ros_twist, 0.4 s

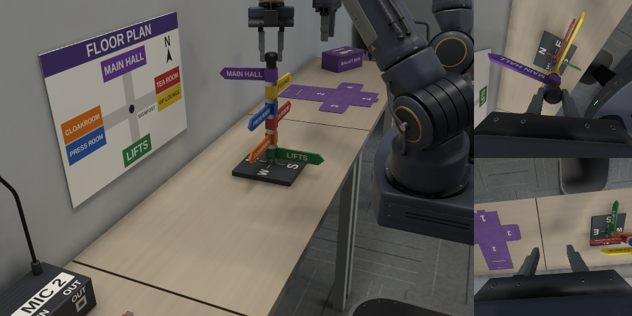R 411 -342 1067, 0 0 -100, 0 100 0, 52. L 473 -51 1069, -6 16 -98, -94 -33 0, 33. Base. Camera 17 1063 1381, 41 -80 -44, -90 -43 -4

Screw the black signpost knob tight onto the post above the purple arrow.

right_twist: {linear: {x: 0.000, y: 0.000, z: 0.000}, angular: {x: 0.00, y: 0.00, z: 0.00}}
right_gripper: {position: 0.052}
left_twist: {linear: {x: 0.000, y: -0.001, z: 0.000}, angular: {x: -0.01, y: 0.00, z: 0.00}}
left_gripper: {position: 0.045}
cmd_vel: {linear: {x: 0.000, y: 0.000}, angular: {z: 0.000}}
